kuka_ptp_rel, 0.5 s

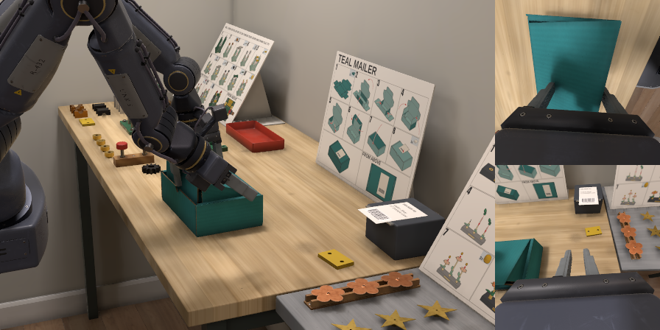R joints 30 30 22 128 20 -32 -48, 513 -261 147, 77 0 -64, 0 -100 0, 22. L joints -37 57 -19 88 -9 39 -58, 517 -1 95, 14 0 -99, -99 0 -14, 87. Torso joints 569. Base. Camera -15 -1427 640, 39 86 -33, 91 -41 0

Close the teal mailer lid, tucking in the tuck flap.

R: PTP_REL {A1 -0.08, A2 -0.12, A3 0.00, A4 0.08, A5 0.12, A6 0.00, A7 -0.01}
L: PTP_REL {A1 0.25, A2 -0.33, A3 0.72, A4 0.51, A5 0.23, A6 1.15, A7 -0.51}
L: GRIP(110.0)
